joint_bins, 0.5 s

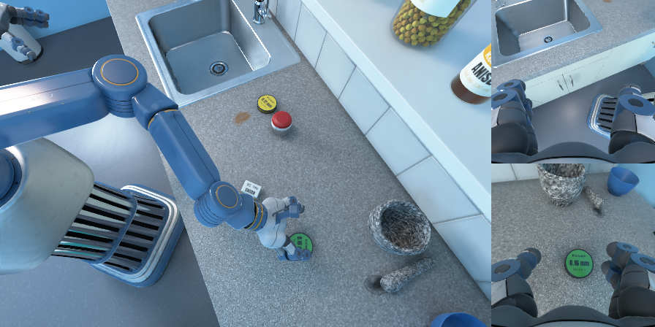R joints 29 95 -96 97 156 49 12, 182 -787 100, 14 -80 -59, -96 -26 12, 83, tips 0 -54 116, 15 52 118, -15 52 118. L joints -6 35 -22 127 -95 -40 113, 437 95 194, 30 -68 -67, -91 -41 0, 115, tips 0 72 116, 15 -71 117, -15 -71 117. Torso joints 355. Camera 81 -710 674, 35 15 -92, 35 -94 -3

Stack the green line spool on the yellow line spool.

143 135 133 116 144 128 119 185 128 128 128 128 128 128 128 128 128 128 128 128 128 128 128 128 255 128 128 128 128 128 128 128 128 128 128
